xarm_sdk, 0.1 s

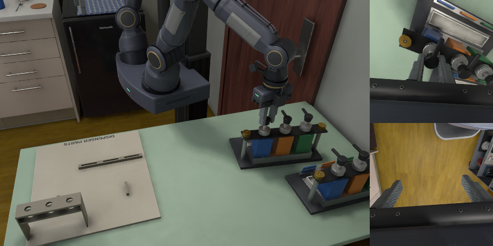R 251 -280 303, 0 0 -100, 0 100 0, 110. L -84 628 173, 0 1 -100, -100 2 0, 24. Base. Camera 510 1196 775, -37 -69 -62, -88 47 1
right.set_servo_cartesian([250.7, -280.2, 303.0, 179.9, 0.0, 180.0])
right.set_gripper_position(850)
left.set_servo_cartesian([-84.1, 627.8, 173.0, -179.8, 0.7, -91.2])
left.set_gripper_position(186)
base.move(0.0, 0.0, 0.0)

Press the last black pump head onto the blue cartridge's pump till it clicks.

right.set_servo_cartesian([250.6, -280.2, 303.2, 180.0, 0.0, 180.0])
left.set_servo_cartesian([-83.6, 626.1, 159.1, -179.7, 0.1, -91.2])
left.set_gripper_position(3)
